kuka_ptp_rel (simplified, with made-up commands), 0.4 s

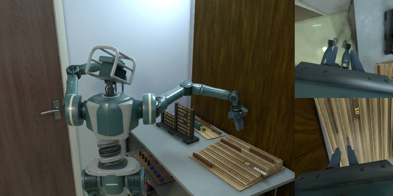R joints 107 44 87 75 79 71 31, 111 -776 211, -7 -22 -97, -50 85 -16, 21. L joints 122 11 -94 83 -59 96 -107, 416 -11 368, 0 0 -100, 0 -100 0, 36. Torso joints 399. Base. Camera -1359 -180 918, 95 -2 -32, -2 -100 -1

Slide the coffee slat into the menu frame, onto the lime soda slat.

R: PTP_REL {A1 -2.53, A2 19.45, A3 7.37, A4 -19.13, A5 3.12, A6 -7.95, A7 -0.20}
L: PTP_REL {A1 -0.02, A2 -0.01, A3 -0.01, A4 -0.05, A5 -0.01, A6 0.01, A7 -0.04}
